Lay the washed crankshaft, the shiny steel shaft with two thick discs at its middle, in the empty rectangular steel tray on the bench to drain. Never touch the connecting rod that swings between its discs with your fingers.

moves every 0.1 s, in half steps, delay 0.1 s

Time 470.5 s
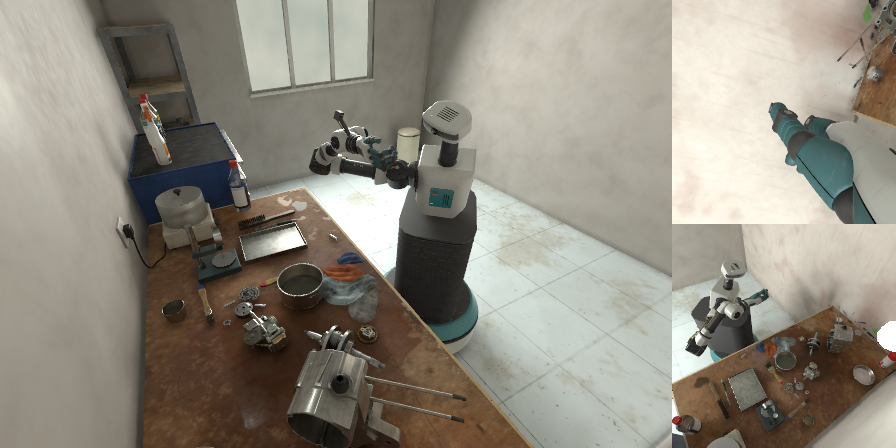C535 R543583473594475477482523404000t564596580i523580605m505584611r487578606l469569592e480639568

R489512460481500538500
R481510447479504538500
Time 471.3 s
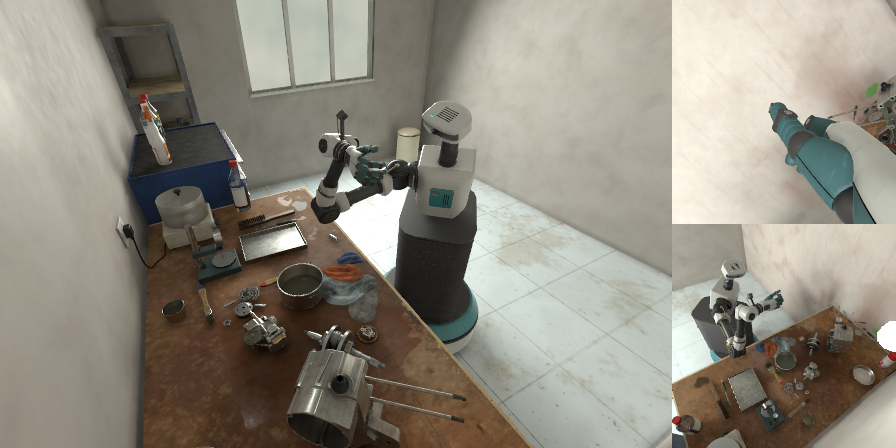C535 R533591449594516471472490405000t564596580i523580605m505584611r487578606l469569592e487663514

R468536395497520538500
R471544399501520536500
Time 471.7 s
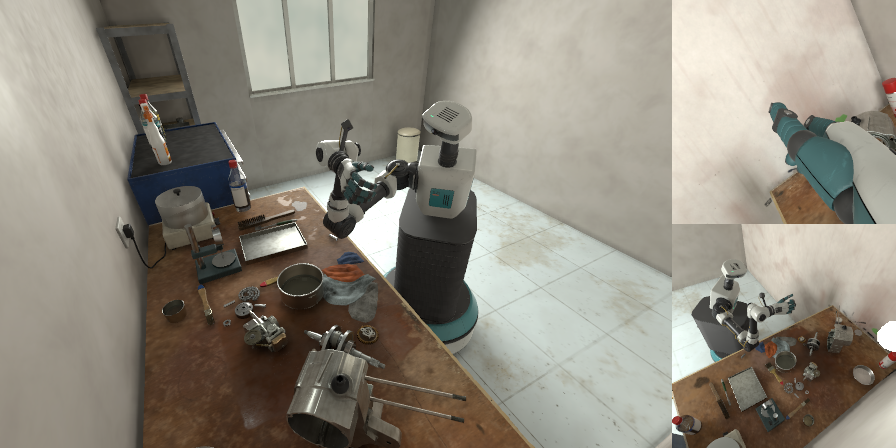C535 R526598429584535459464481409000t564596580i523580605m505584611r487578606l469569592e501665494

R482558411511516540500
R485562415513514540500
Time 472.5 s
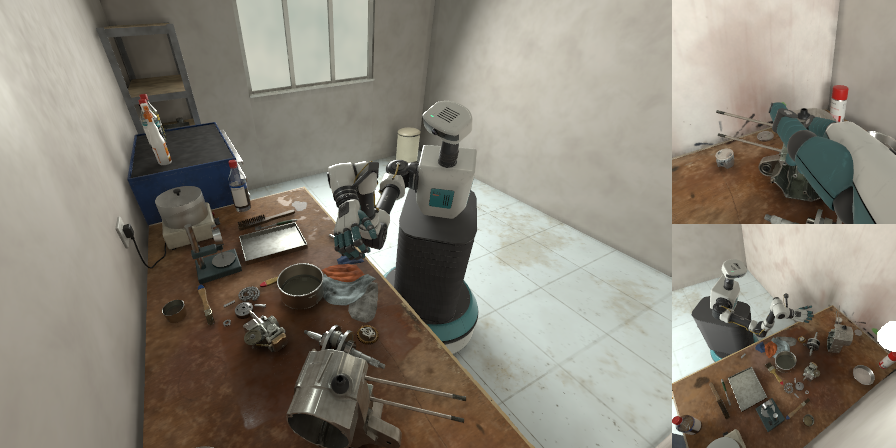C535 R519625398549576458460477411000t564596580i523580605m505584611r487578606l469569592e528663473

R499594431517514539500
R501598434517514539500
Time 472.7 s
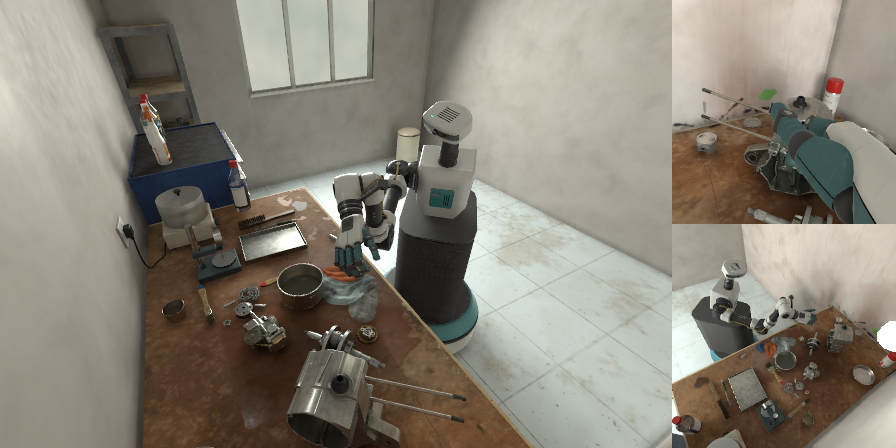C535 R518634392538584462460478411000t564596580i523580605m505584611r487578606l469569592e535664471

R501598436515516538500
R500598439513518538500
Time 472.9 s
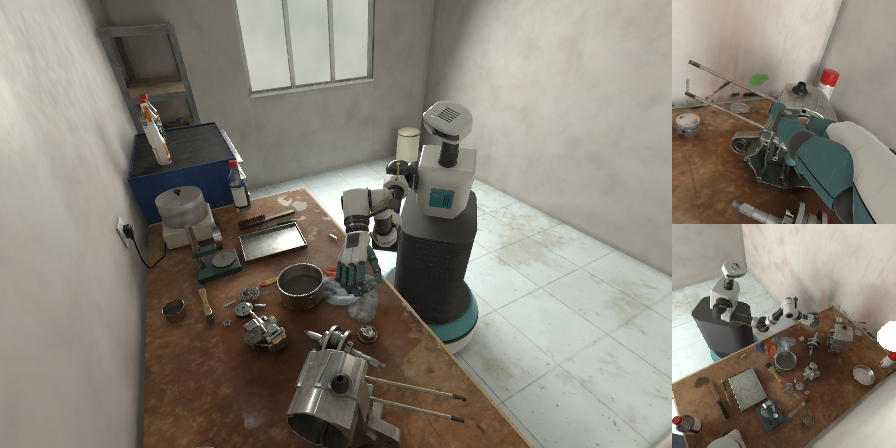C535 R517643385526590466459478411000t564596580i523580605m505584611r487578606l469569592e541665469

R502598444509518540500
R502594452507516539500
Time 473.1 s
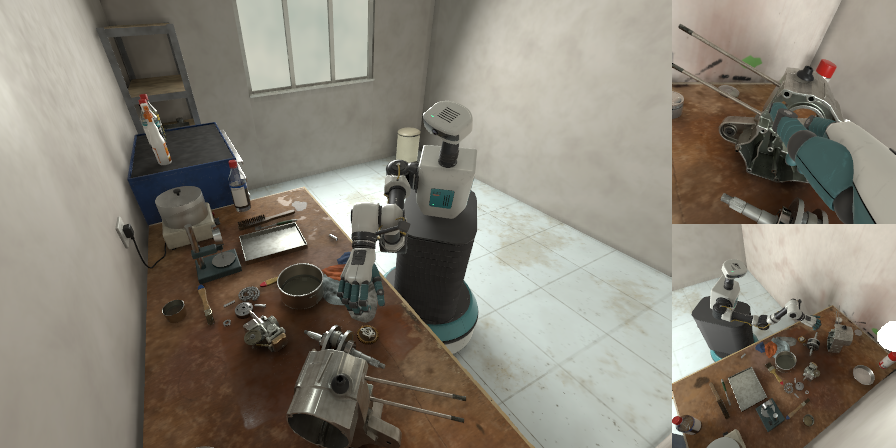C535 R517653380514594469458478412000t564596580i523580605m505584611r487578606l469569592e547666468

R501582460503514535500
R500566474500510526500
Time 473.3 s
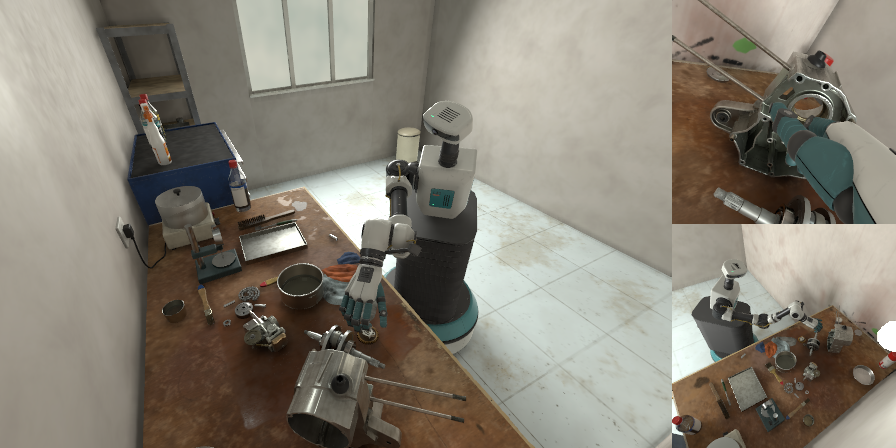C535 R516662375501596472456475414000t564596580i523580605m505584611r487578606l469569592e552669468

R500546484500508518500
R501526494499504510500
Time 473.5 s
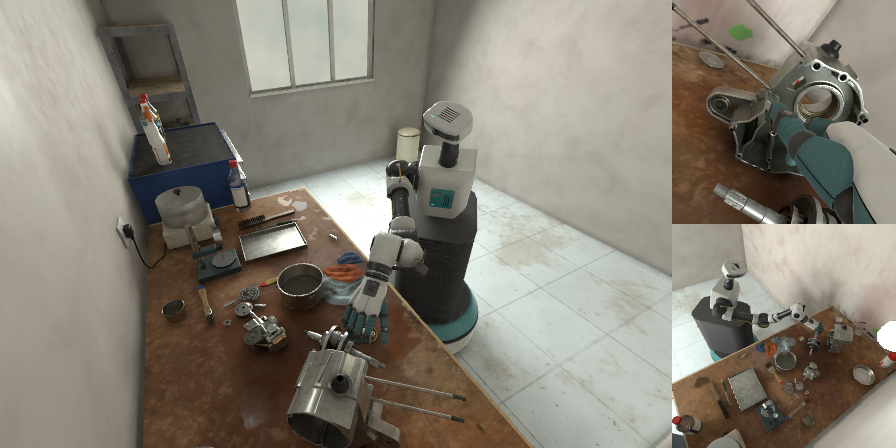C535 R516669372490596473455472415000t564596580i523580605m505584611r487578606l469569592e555671469

hold
hold
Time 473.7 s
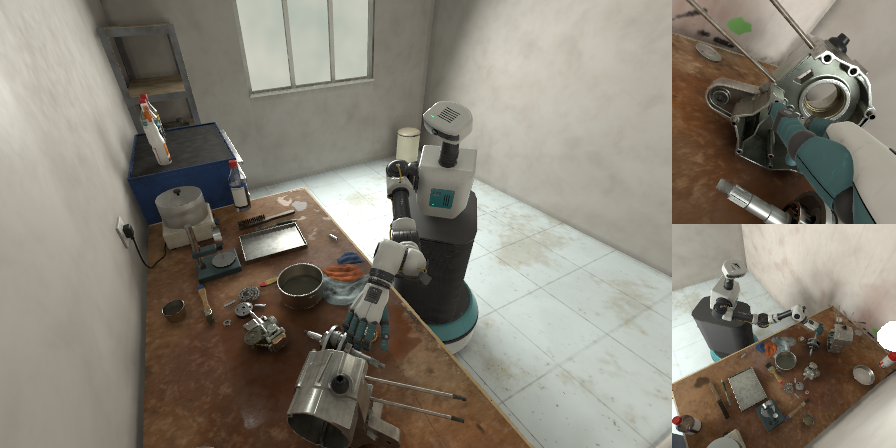C535 R516672371486595473455470416000t564596580i523580605m505584611r487578606l469569592e557673469

hold
hold
hold
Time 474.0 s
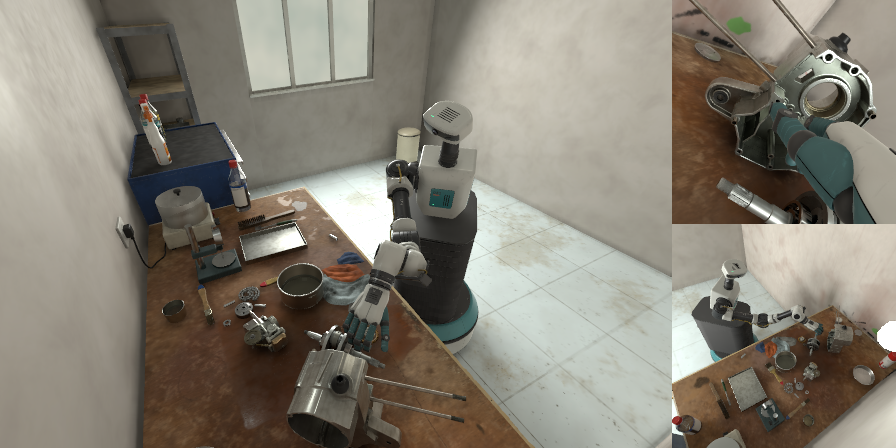C535 R516673371486595473455469416000t564596580i523580605m505584611r487578606l469569592e557673470

hold
R500496502
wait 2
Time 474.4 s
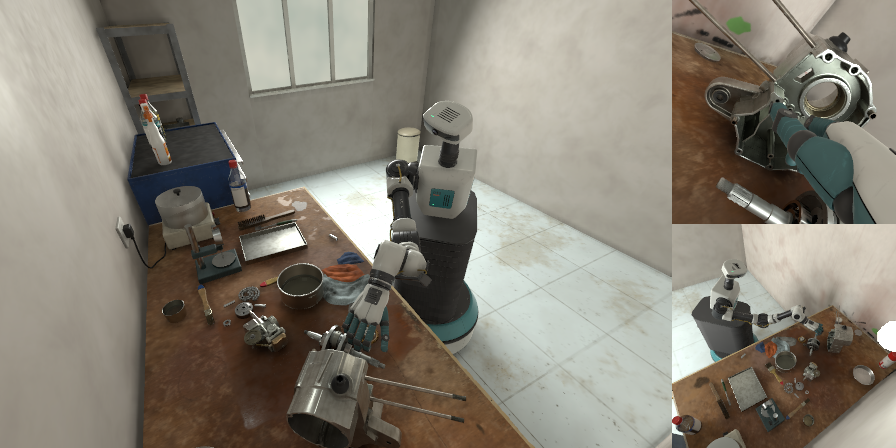C535 R515673371486595473455469416000t564596580i523580605m505584611r487578606l469569592e556673470

R502496500
hold
R502498500
R503508492
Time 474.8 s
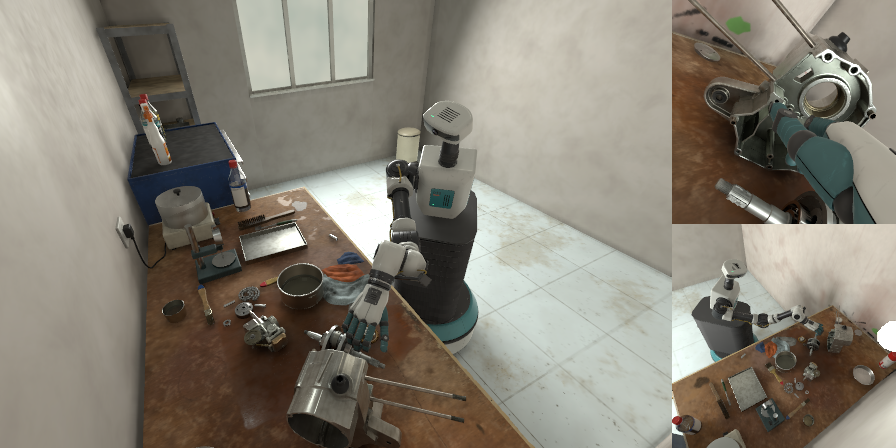C535 R515673371486595473455469416000t564596580i523580605m505584611r487578606l469569592e556673470

R506524483
R509544465
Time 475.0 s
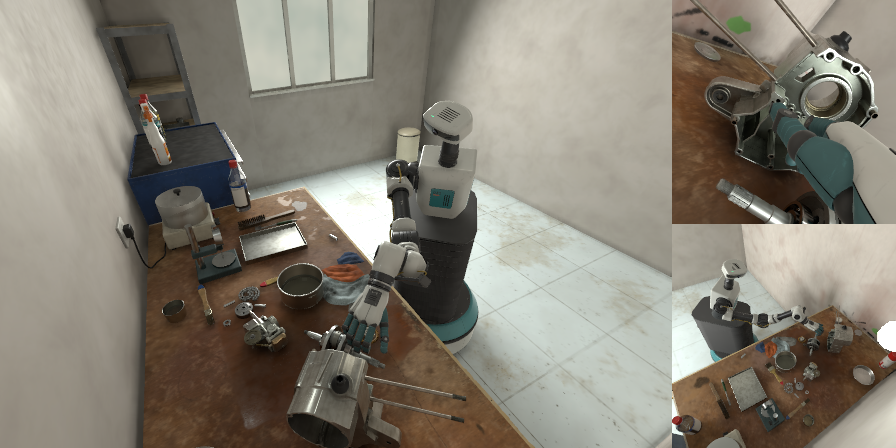C535 R515674370486595473455469416000t564596580i523580605m505584611r487578606l469569592e556673470

R512560453500500502500
R510572455
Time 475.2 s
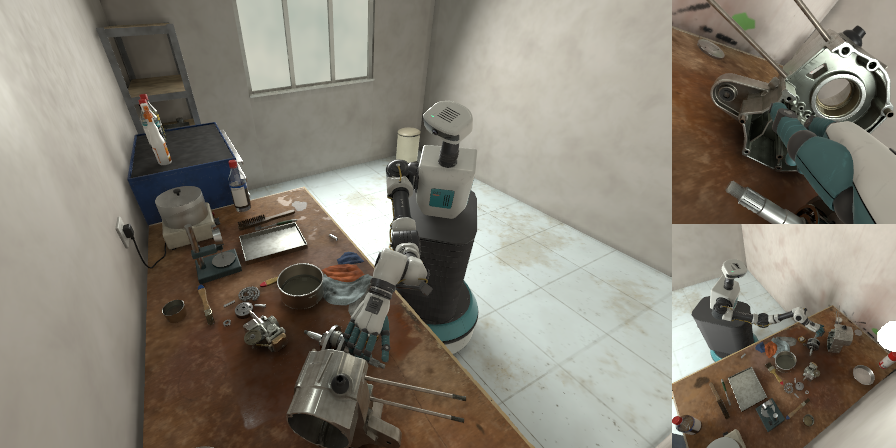C535 R516679366486595473455469416000t564596580i523580605m505584611r487578606l469569592e556673469

R509574467
R504562482
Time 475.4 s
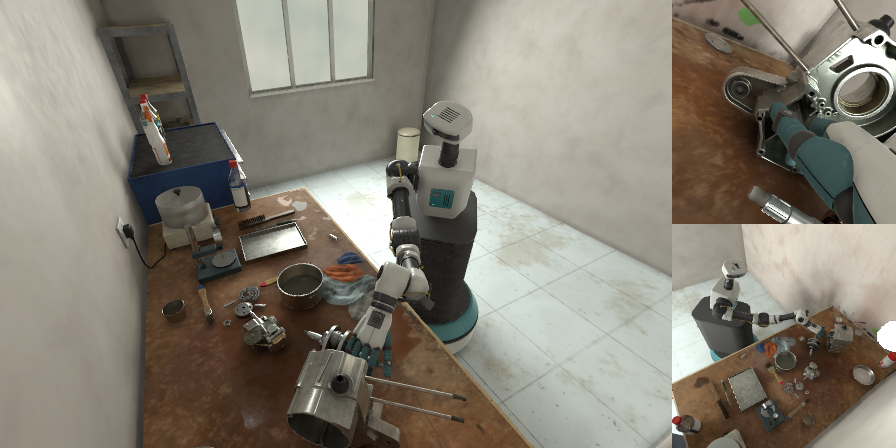C535 R517686362485595473455469416000t564596580i523580605m505584611r487578606l469569592e556671469

R504546497
R505532507
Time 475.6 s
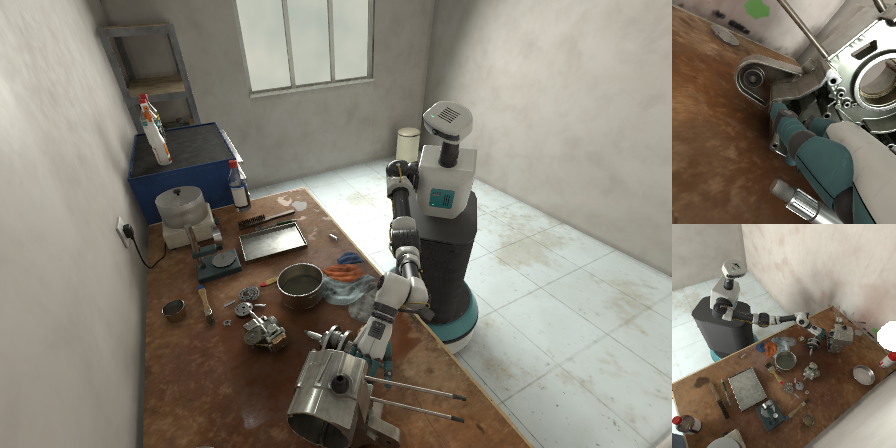C535 R517692360485595473455469416000t564596580i523580605m505584611r487578606l469569592e556671469

R508526513
R512518518
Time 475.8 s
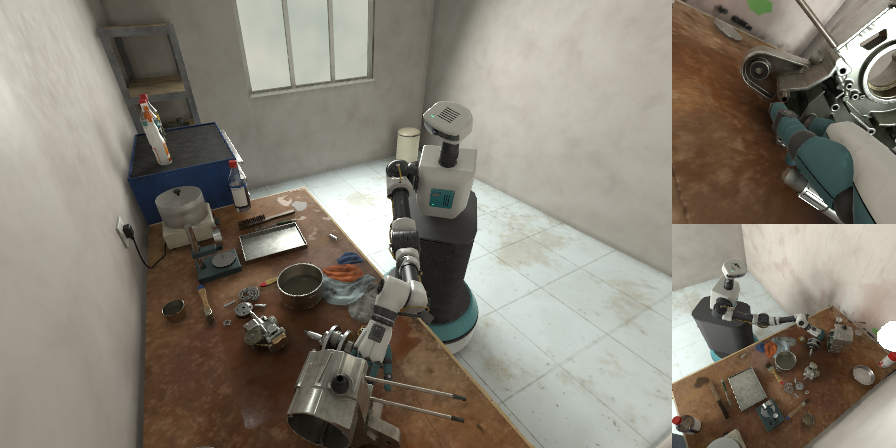C535 R517695360485595473455469416000t564596580i523580605m505584611r487578606l469569592e556673469

R513512522i499487493m500485492r501487492l501489493
R510504517
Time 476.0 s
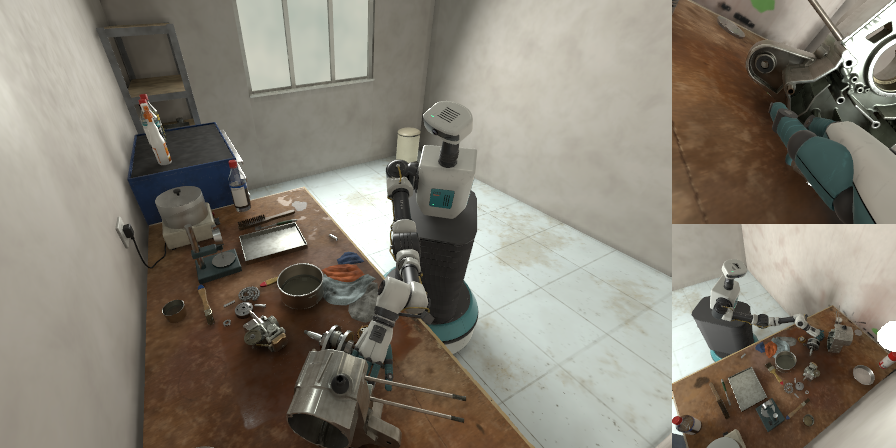C535 R518697362485595473455469416000t564596580i523580605m505583610r487578605l469568591e557676470

R507500511502500498500i500488492m500486492r501487492l501491493
R503494504504500499500i500490491m500489490r500489490l501492492
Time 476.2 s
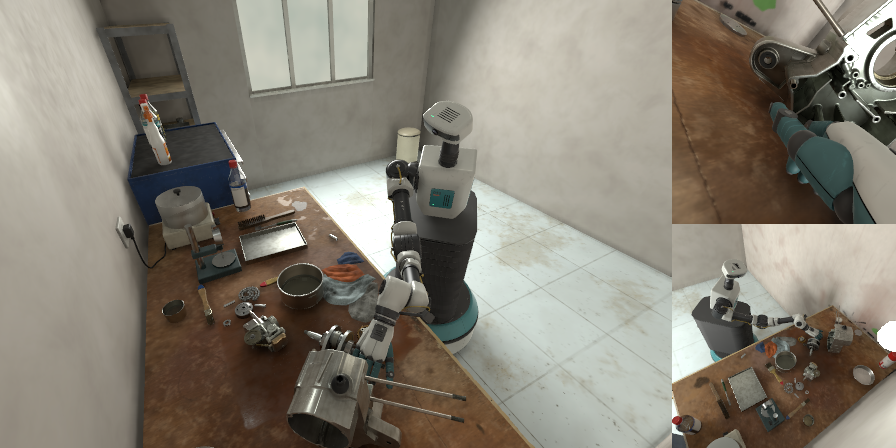C535 R519698363485595473455469416000t564596580i522568599m505570603r488566598l470559585e558679472

R503494504506500497500i500491490m500490489r500490490l501493491
R503494504509500495500i500492490m500492489r500492489l501494491
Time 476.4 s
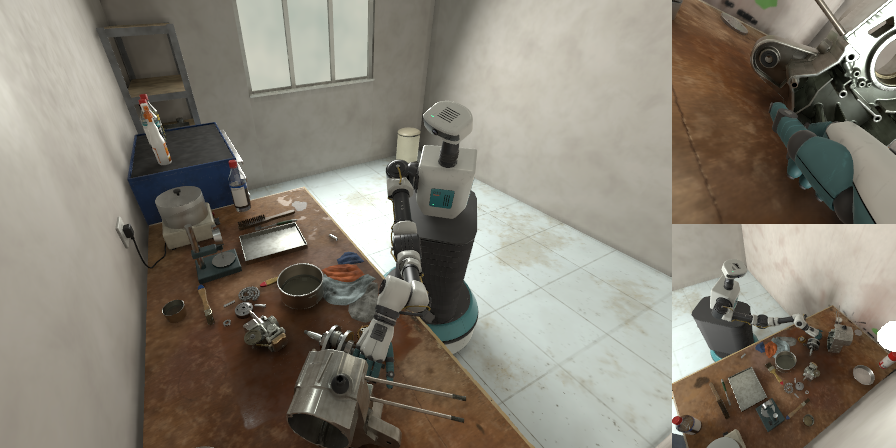C535 R519698364486596474455471416000t564596580i522562593m505563597r487559592l470554580e558678472

R503492506511500495500i500494490m500493489r500494489l500502502
R505490507513500496500i500494490m500493488r501494489
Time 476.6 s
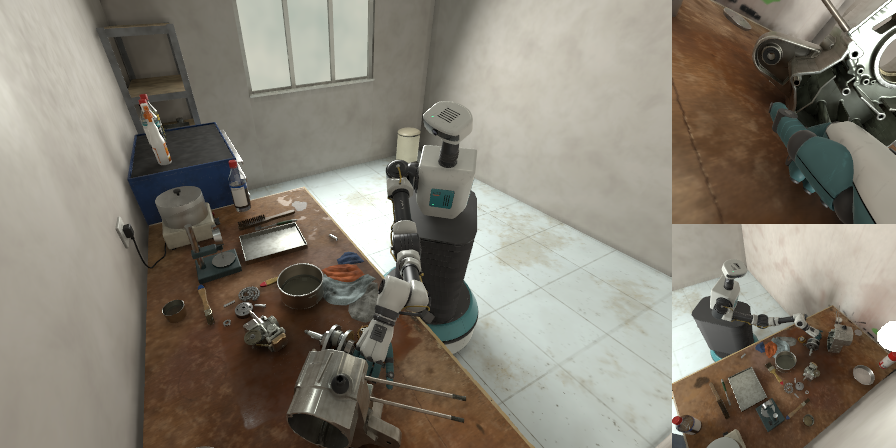C535 R519698364488597477454474415000t564596580i522557586m505559590r487554585l471551576e558677471

R505490507511500495500i500494489m500493488r500494489
R503494506511500495500i500499498m500499498r500498498l500499499
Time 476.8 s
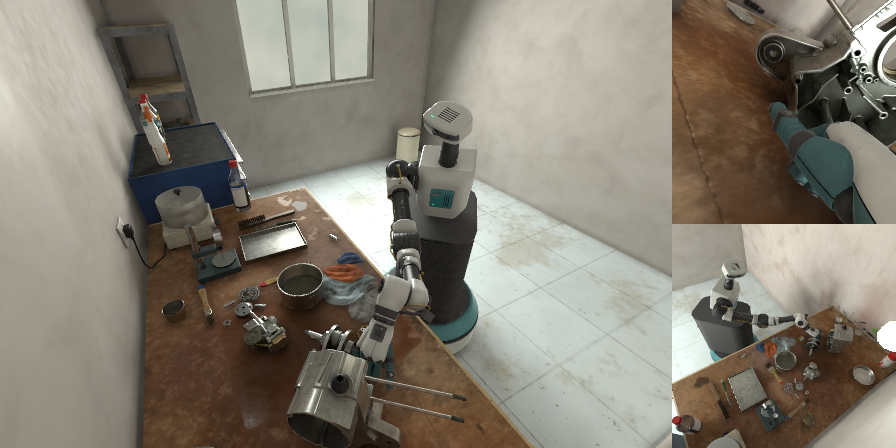C535 R520698365490598481454478414000t564596580i522554580m505554582r488551578l470554581e557675470

R503494506511500495500t499500500i500500499m501500500r500500499l500499499
R503494506508500497500t498501499i500500499m500500499r500500499l500499498
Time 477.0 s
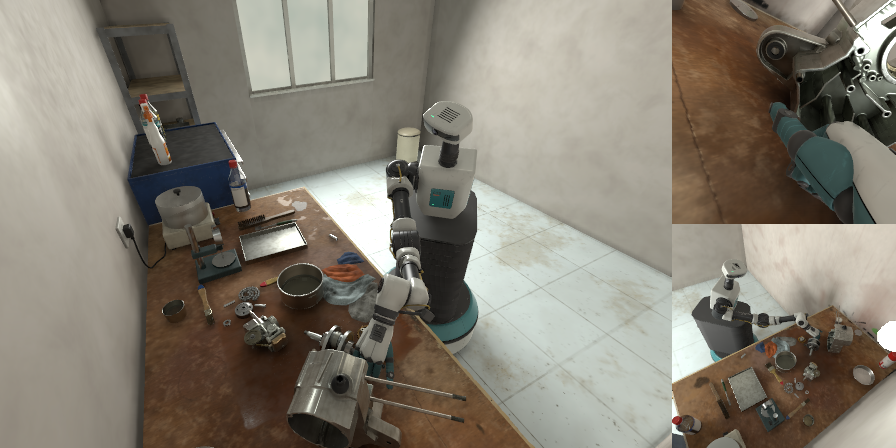C535 R520698365492598484454482413000t564596580i522552577m505552580r488549576l470554580e557673469

R503494504506500497500t496502499i500500498m500500498r500500499l500499498
Rt495502499i500499498m500499498r500500498l500498498
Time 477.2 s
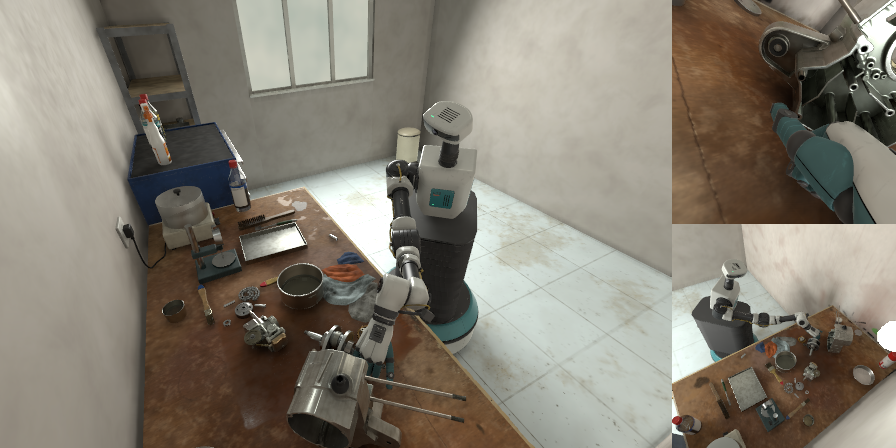C535 R520698365493599487454485413000t563596579i522552576m505552579r488549575l470553580e556671469

Rt495502499i500499498m500499498r500500498l500498498
Rt495502499
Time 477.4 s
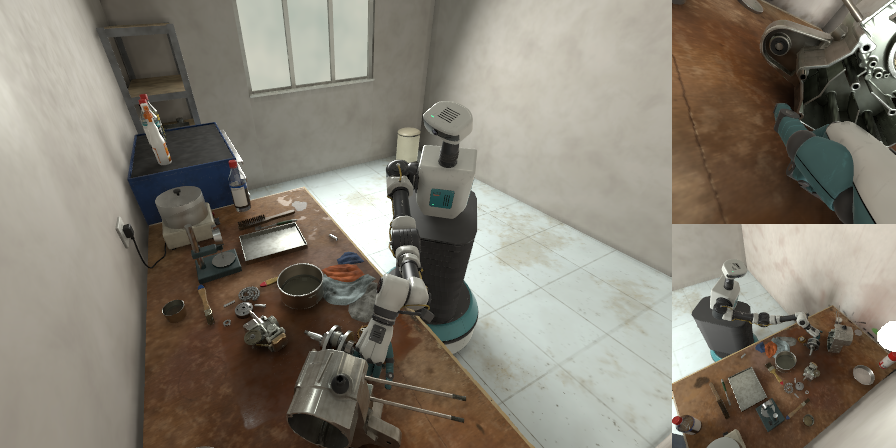C535 R520698365494599488454486412000t559598579i522552575m505552578r488549574l471552579e556670468

Rt496502499i500500498m500500498r500500498l500499498
Ri500500498m500500498l500499498
Ri500499497m500499497r500500498
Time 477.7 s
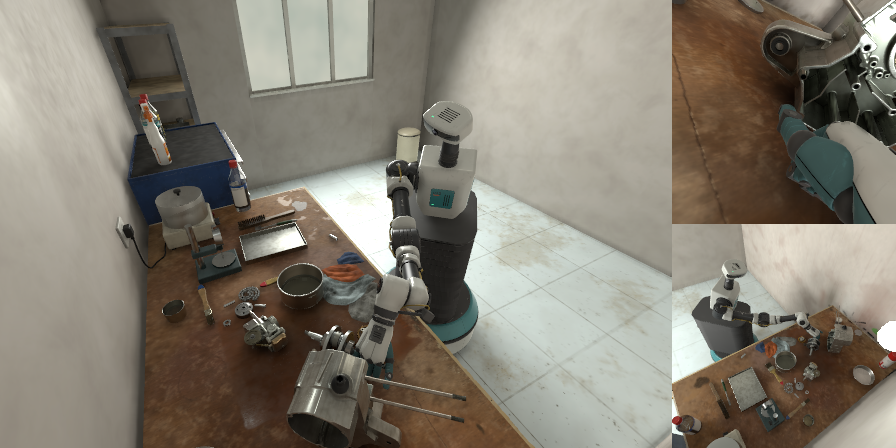C535 R520698365494599488454486412000t556599578i522551574m505552576r488549572l471552578e556670468

Rr500500498
Rt499500500i500500497m500500497r500500498
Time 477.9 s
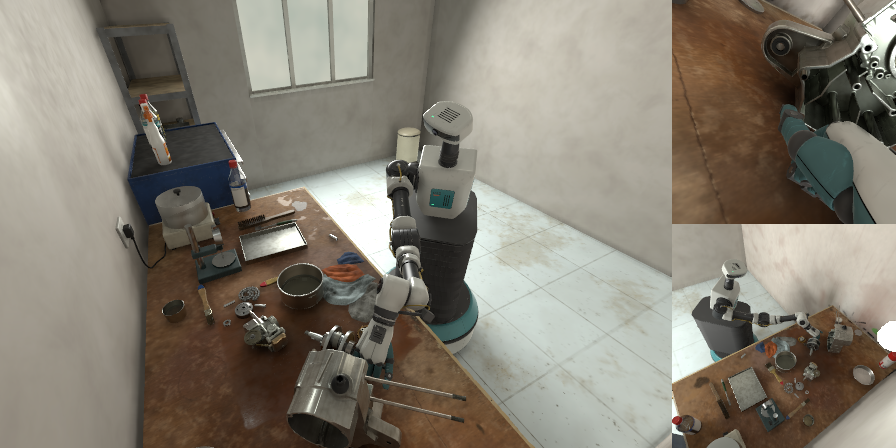C535 R520698365494599488454486412000t555600578i522550572m505551575r488549571l471551577e556670468

Ri500500498m500500497r500500498
Ri500500498r500500498
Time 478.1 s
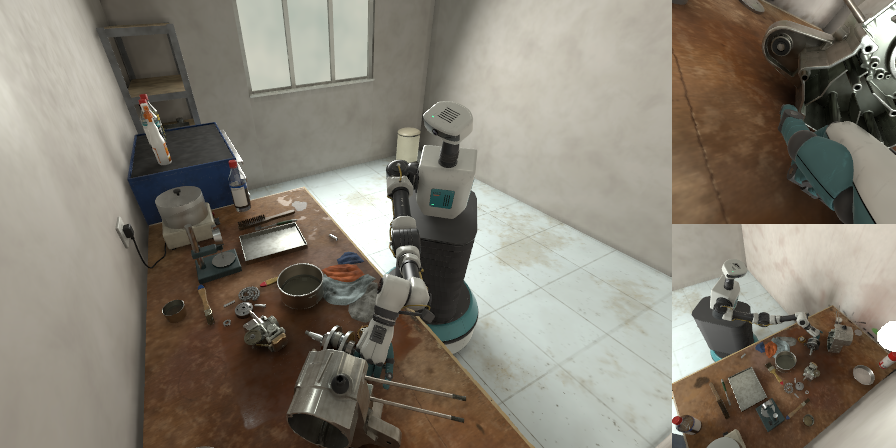C535 R520698365493599488454486412000t555600578i522550571m505551573r488549570l471551577e556670468

Ri500500498m500500497r500500498
Ri500500498r500500498
R497492506t503499501i500500498m500500497r500500498
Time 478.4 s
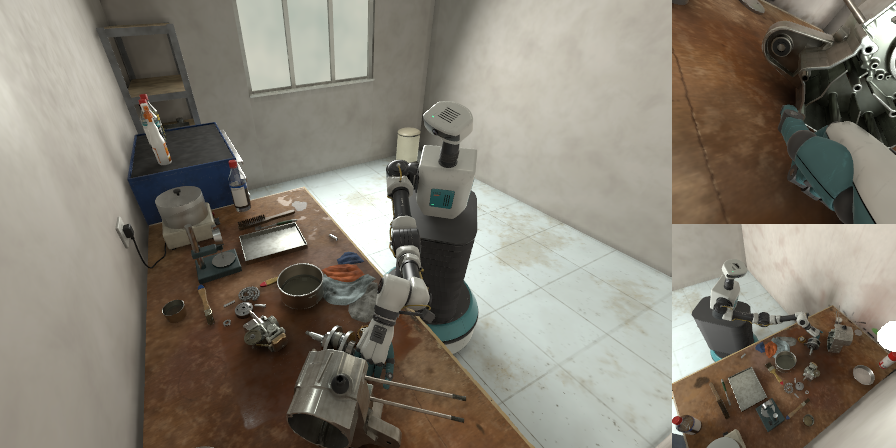C535 R521698365493599488454486412000t555600578i522550569m505550571r488548569l471551577e556670468

R495492507502502502500t506498501i500500498r500500498
R493492507503502506500t508497502i500500498m500500497r500500498
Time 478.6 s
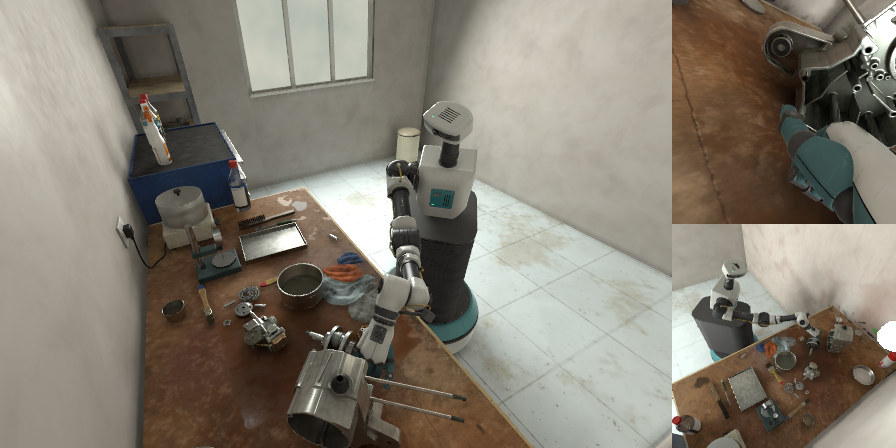C535 R520698365493599488454486412000t556599578i522550568m505550570r488548568l471551577e556670468

R491490507503500508500t507497501i500500498r500500498
R491488509503500508500i501500498m500500497r500500498
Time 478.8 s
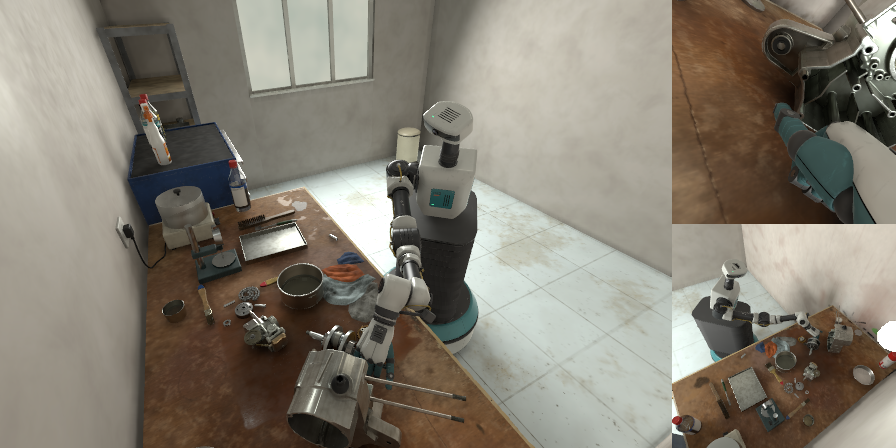C535 R520698366491599490454487412000t562597579i522550567m505550568r488548567l471551577e556669468

R488484511503500510500i501500498r500500498
R487482510505502511500i500500498m500500498r500500498l499499498
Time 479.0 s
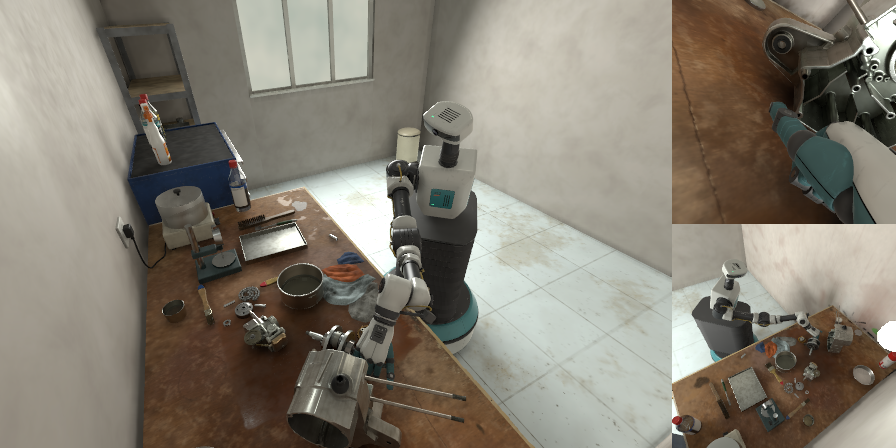C535 R519697366489599491455486412000t565596579i523550566m505549567r488548566l471551577e556669468

R484478512506502513500i500500498m500500498
R482470512506502513500i500500498m500500498r500500498
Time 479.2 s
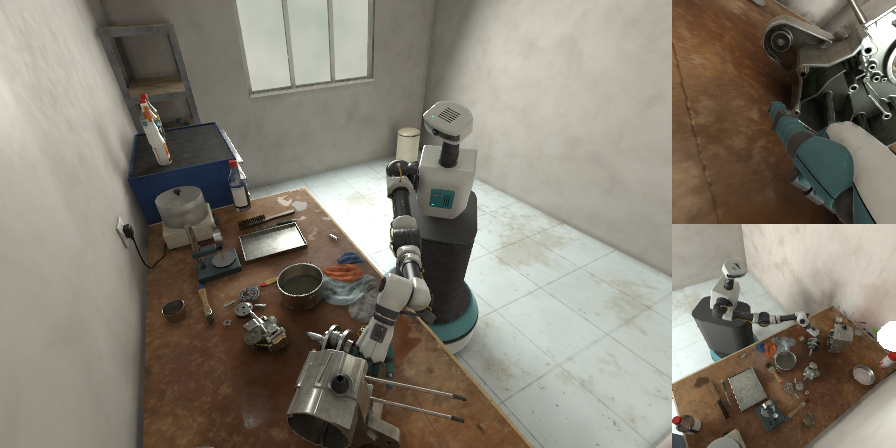C535 R518697367486599492455487412000t565595579i523550565m505549566r488548565l472551578e556669468

R484462512504500513500i500500498m500500498l499499498
R488458511503500510500i500500498m500500498r500500498
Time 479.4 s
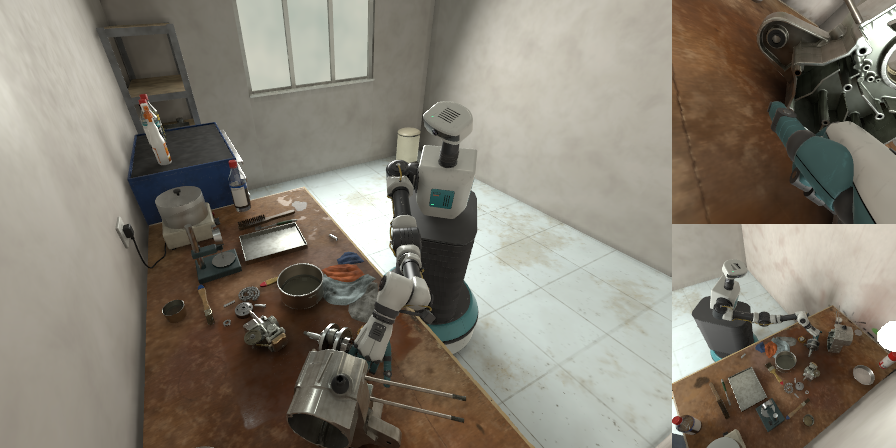C535 R517696367483598494455487412000t566595579i523550563m505549564r488547564l472550578e556668468

R491444507503500510500m500500498l498499497
R495430505503500510500i500500498m500500498
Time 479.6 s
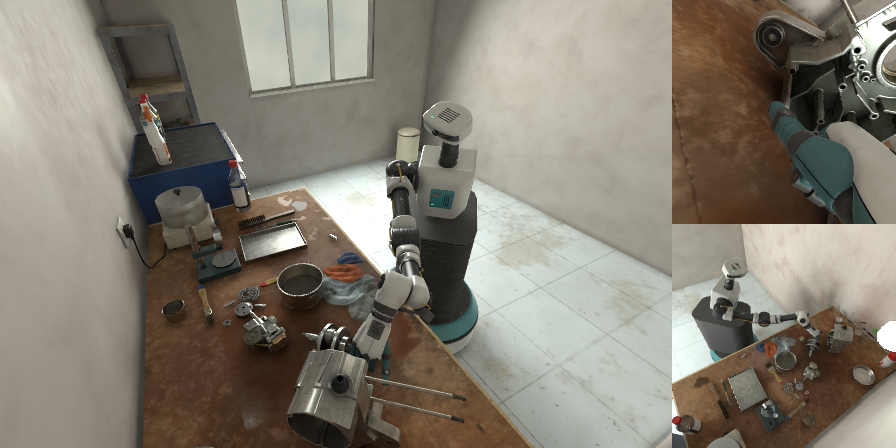C535 R516694368483598495455488411000t566595579i523550563m505549563r488548563l473550580e556668468

R499412506m500501498r500500498l498498494
R502382518i500500498m500501498
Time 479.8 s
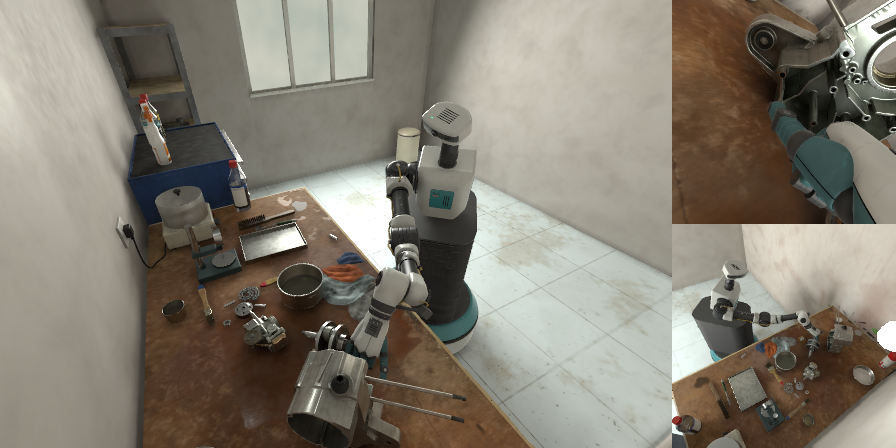C535 R515691368484599495455488412000t566595579i523550562m505548562r488547563l475550581e555666467

R495376538502502514500m500501498r499501498
R480376556506506519500i500500498m500501498r499501498l495498493
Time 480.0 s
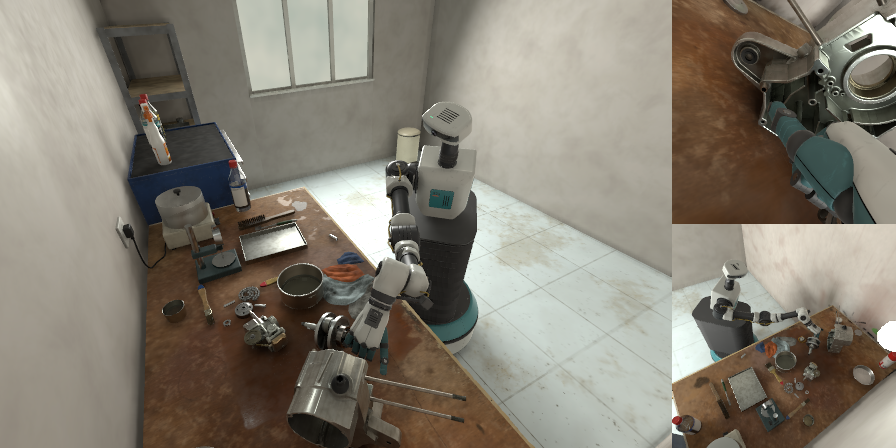C535 R515682369484599494455488411000t566595579i523549562m505548562r488546562l476549581e555664467

R468384570508512519500m500501498
R459396577508518517500m500501498r500500498
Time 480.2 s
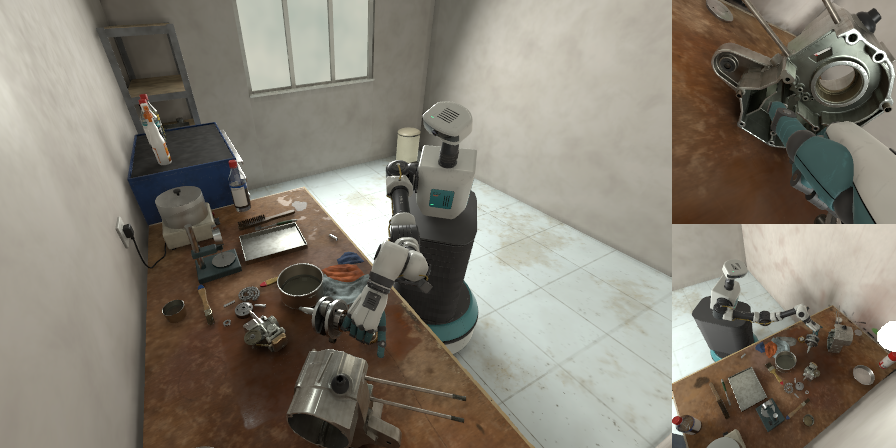C535 R512673375482598494454487412000t566595579i523549562m505548561r487547561l475549581e554664467

R452404584506526513500i500500498m500501498r500500498
R444420589506532513500m500501497
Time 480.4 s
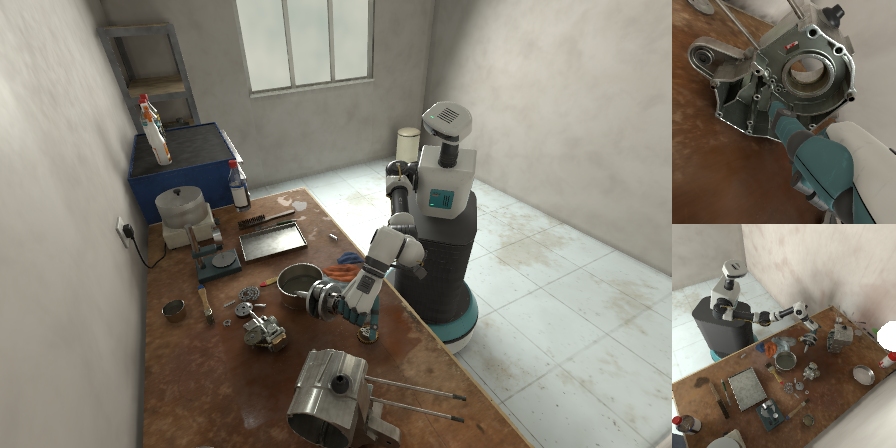C535 R508665381481598496449487415000t566595579i523549561m505548561r487547561l474548581e553664467

R440440587506536513500
R443458577508536513500i500500498
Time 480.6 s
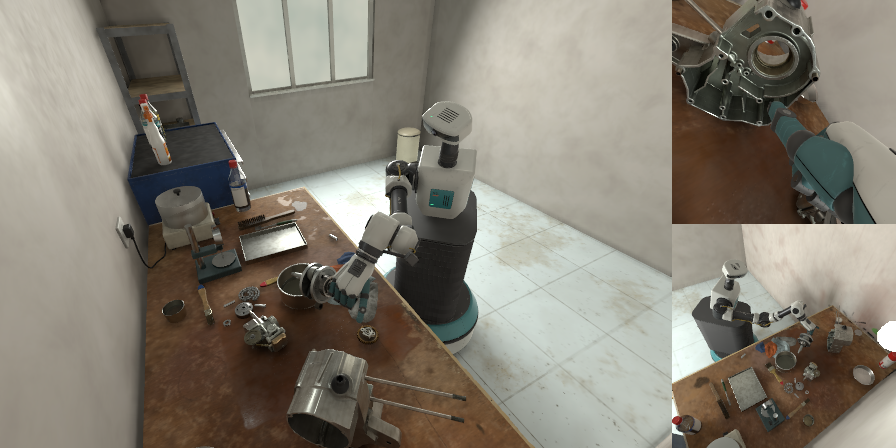C535 R503659390481598498440487421000t566595580i523549561m505547560r487546561l474548581e551664467

R451472564509534511500m500501497l498499493
R463478548511528512500r500500498
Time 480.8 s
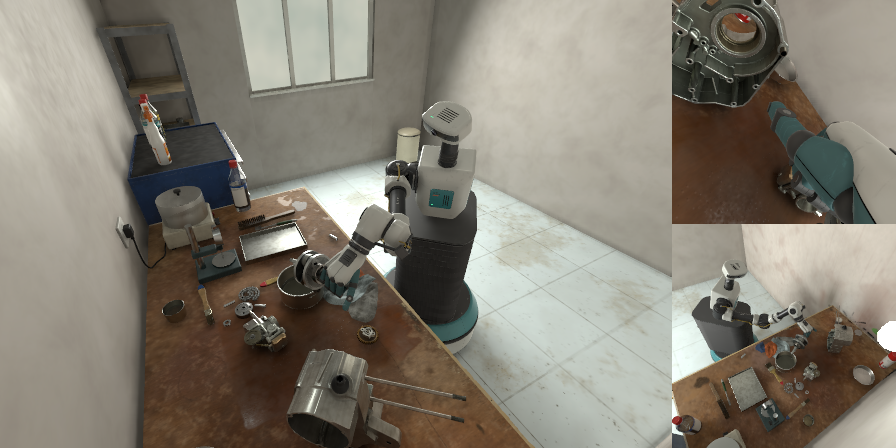C535 R497658397481598500431487428000t566595580i523548560m505547559r487546561l474548581e549665468

R475480535511520512500i500501498
R487480522511512512500m500501497l496499493
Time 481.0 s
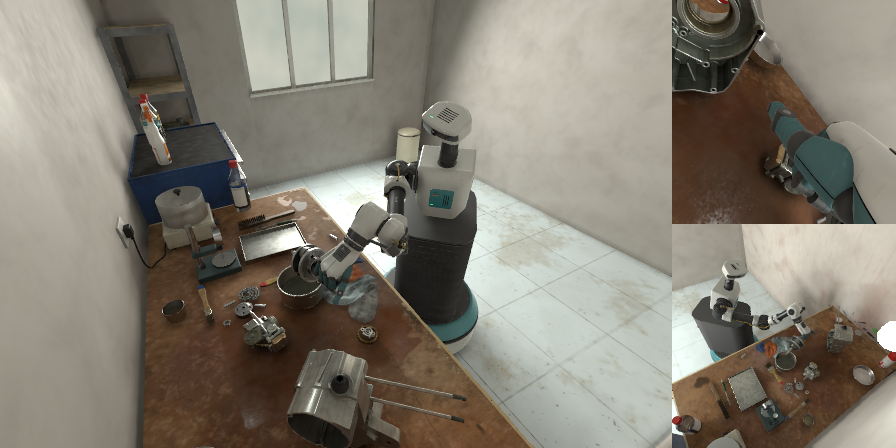C535 R493658401482598502425487435000t566595580i523548560m505547558r487546560l475547580e546666468

Rr500501498
Rl496499493
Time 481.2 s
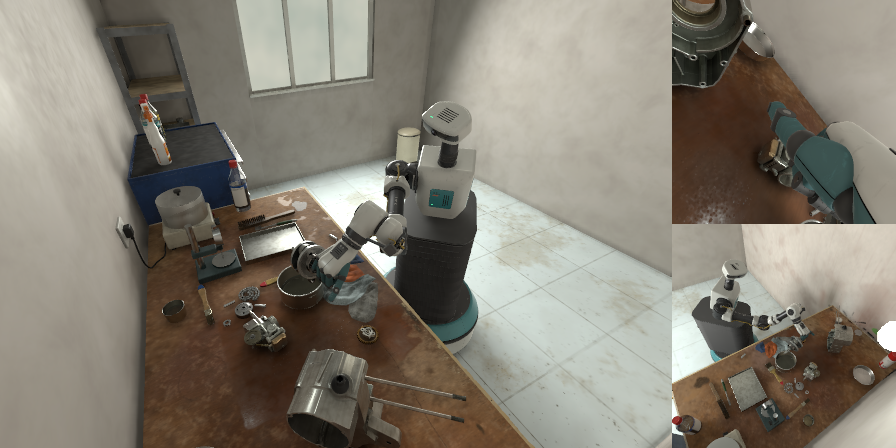C535 R492657402482598502423487437000t566595580i523548560m505546558r487546560l475547580e546666469

R504482503515500512500
R503482504516500514500i500501498
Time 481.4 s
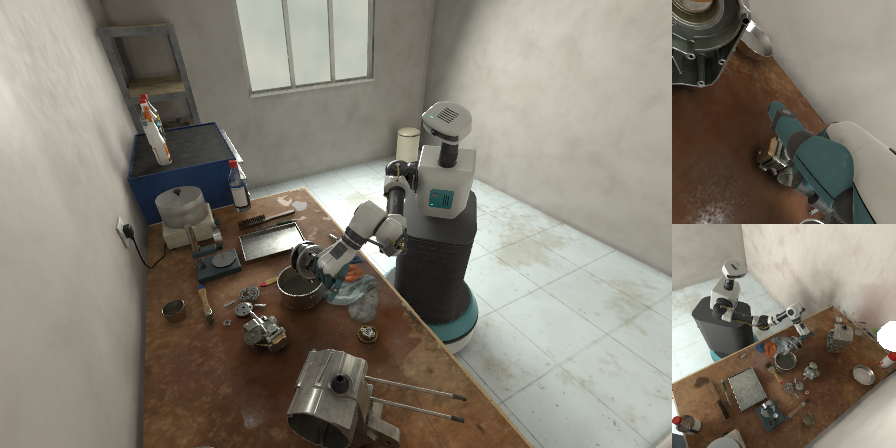C535 R492657402482598503423487437000t566595580i523548560m505546557r487546560l474547580e545666469

Rl497499493
R506482503514500514500m500501497
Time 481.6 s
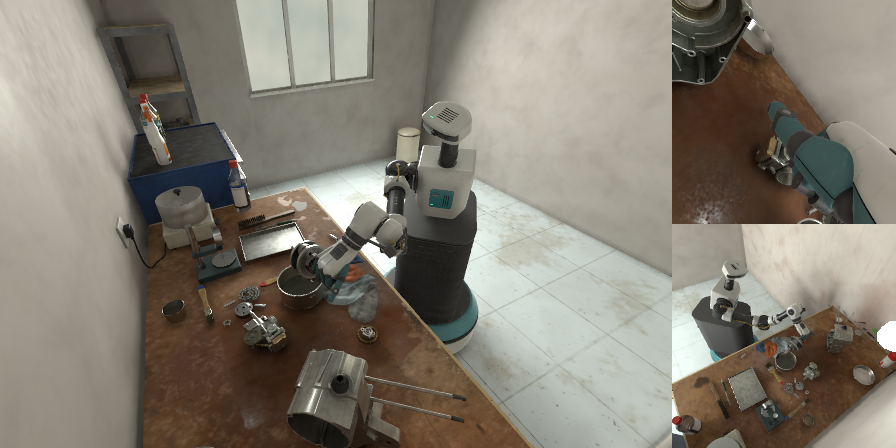C535 R492657403480598505423487437000t566595580i522548560m505546557r487546560l474547580e546666468

R506482503
hold
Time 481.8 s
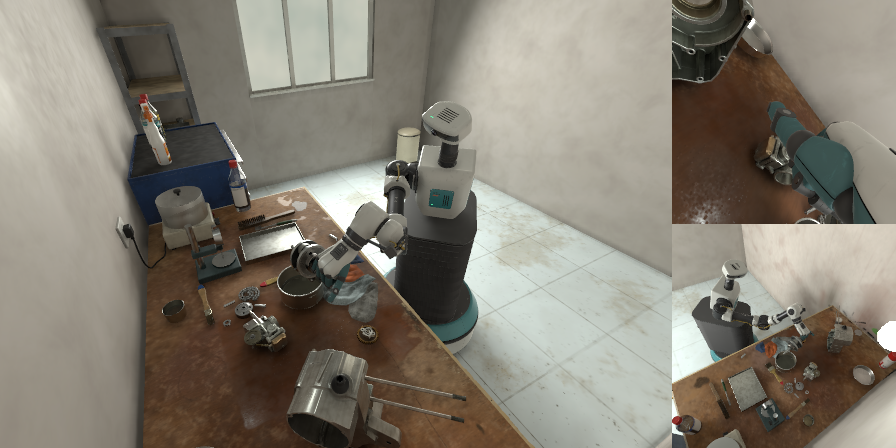C535 R492658403479598506424487437000t566595580i522548559m505546557r487546559l474546580e546666468

R503478504t498501500l497499493
R503466504e496472499
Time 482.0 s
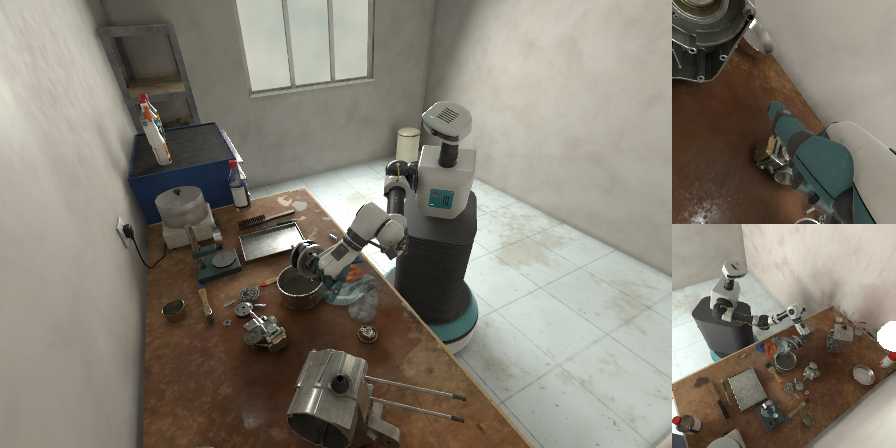C535 R492658403479598506424487437000t566595580i522548559m505546557r487546559l474546580e546666468

R505448507e495452505
R505426507e499428510
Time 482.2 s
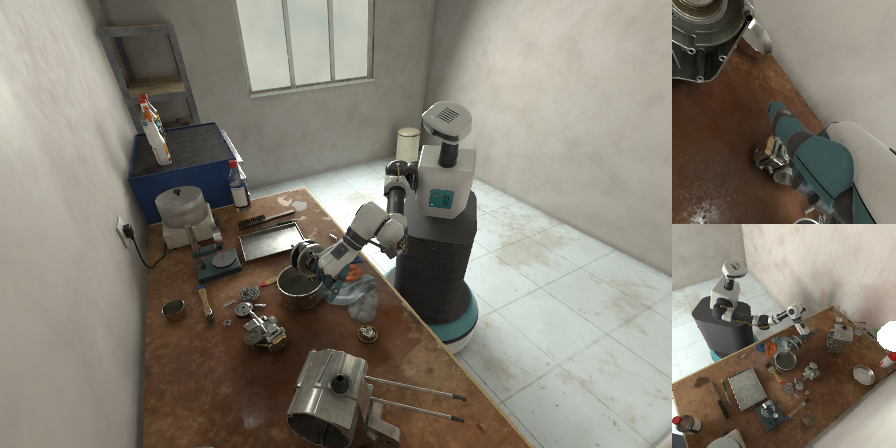C535 R492657403479598506424487437000t566595580i522548559m505546557r487546559l475546580e546666468

R507416507509502511500i501501498e498416512
R505426505e500420514
